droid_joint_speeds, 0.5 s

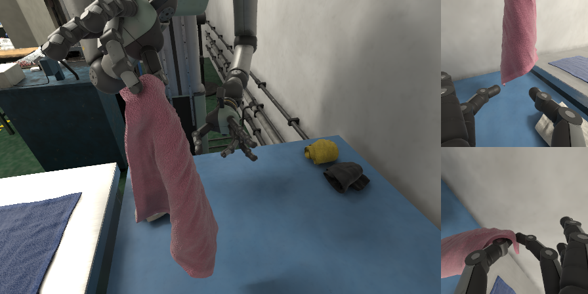R joints 25 -5 -42 116 74 -63 -14, 642 -41 1276, 92 8 -39, 37 -48 80, 0, tips 0 -10 146, 23 78 145, 0 7 148, -23 78 145. L joints -26 11 -19 115 -3 -6 85, 483 60 1034, 89 -41 -18, -43 -90 -9, 45, tips 0 33 145, 23 -99 133, 0 -30 147, -23 -98 133. Torso joints 936. Base. Camera 904 4 1378, -77 14 -62, 19 98 -2

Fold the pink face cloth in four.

[-0.04, -0.06, 0.04, 0.03, 0.01, 0.03, -0.80, 1.00, 0.000, 0.000, 0.000, 0.000, 0.000, 0.000, 0.000, 0.000, 0.000, 0.000, 0.000, 0.000, 0.00, 0.00, 0.00, 0.00, 0.00, -0.01, 0.00, 0.64, 0.000, 0.000, 0.000, 0.000, 0.000, 0.000, 0.000, 0.000, 0.000, 0.000, 0.000, 0.000, -0.002, 0.000, 0.000, 0.000]
